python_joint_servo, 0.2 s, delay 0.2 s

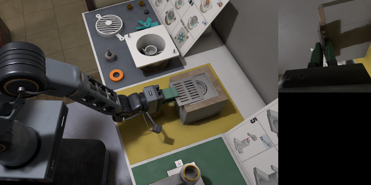R joints -16 34 119 -5 -59 -88, 610 172 114, 93 35 -7, -7 -3 -100, 12. Torso joints 430. Camera 548 -225 816, -7 50 -87, 100 5 -5
arm.servo_j([-0.278, 0.596, 2.078, -0.092, -1.034, -1.530])
arm.gripper.move(0.012)
torso.move(0.430)

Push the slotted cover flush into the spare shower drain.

arm.servo_j([-0.269, 0.521, 2.146, -0.116, -0.978, -1.511])
